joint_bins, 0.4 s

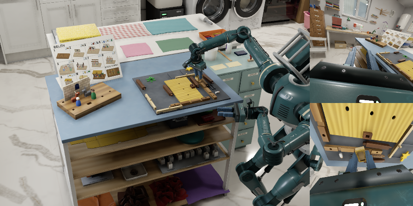R joints -29 132 13 84 -57 88 -26, 417 -480 111, -22 -13 -97, 52 -85 0, 24. L joints 83 28 -92 137 -8 -94 -92, 454 13 178, 97 -26 0, -26 -97 -1, 30. Torso joints 313. Base. Camera 1061 1429 1225, -16 -82 -55, -98 18 0

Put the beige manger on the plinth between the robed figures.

112 133 135 101 130 131 103 1 128 128 128 128 128 128 128 71 128 128 128 128
